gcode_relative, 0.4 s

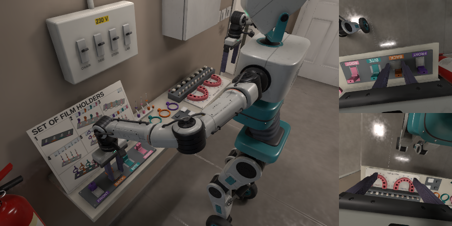R 290 -200 222, 0 0 -100, 0 100 0, 128. L 377 617 36, 0 -1 -100, 0 100 -1, 40. Base. Camera -111 930 795, 45 -63 -63, -81 -59 2

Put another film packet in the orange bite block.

T2 G91 G1 X-0.1 Y3.1 Z-9.5 A0.0 B0.0 C0.0 S37.6
